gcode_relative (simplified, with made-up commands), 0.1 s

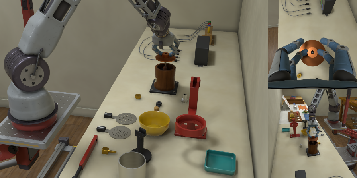R 676 528 1008, 7 64 -77, 99 -12 -1, 44, tips 19 -30 147, 18 30 146, -18 21 146, -18 -21 146. Camera 855 -997 1619, -19 86 -47, 98 21 0

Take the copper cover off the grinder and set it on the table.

G91 G1 X-4.7 Y2.7 Z15.7 A0.0 B0.0 C0.5 S44.2
